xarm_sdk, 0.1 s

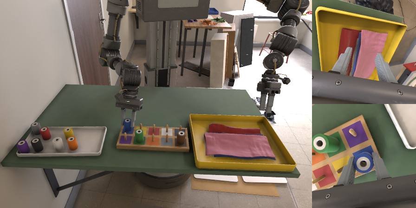R 436 -339 65, 32 -20 -93, -53 -85 0, 35. L 598 252 138, 39 -20 -90, 84 -31 44, 50. Base. Camera 1175 -445 664, -79 26 -55, 30 95 1
right.set_servo_cartesian([435.5, -339.2, 64.7, 179.7, -22.2, -31.7])
right.set_gripper_position(270)
left.set_servo_cartesian([598.0, 251.8, 137.7, 153.8, 2.9, 68.6])
left.set_gripper_position(386)
base.move(0.0, 0.0, 0.0)

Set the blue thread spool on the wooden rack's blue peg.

right.set_servo_cartesian([434.7, -339.0, 59.6, 179.8, -22.0, -31.8])
right.set_gripper_position(251)
left.set_servo_cartesian([597.8, 251.9, 137.8, 153.8, 2.9, 68.6])
base.move(0.1, 0.0, 0.0)
